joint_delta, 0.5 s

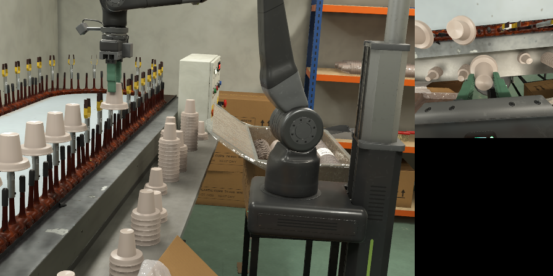R joints -16 24 74 0 82 16, 538 70 248, -1 0 -100, 0 -100 0, 36. Torso joints 436. Base. Camera 156 1491 454, 9 -97 -22, -99 -10 5

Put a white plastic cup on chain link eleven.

R587593320497586413496
